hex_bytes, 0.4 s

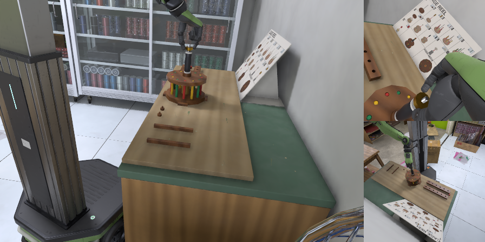R 44 201 988, 4 100 1, 89 -4 46, 20, tips 15 22 124, 17 70 125, 6 45 70, -10 42 62. Base. Camera 1169, 3 48 88, 100 -7 0

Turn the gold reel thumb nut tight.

800800800800800800F4879689A8028737667F9800800800800800800800800800
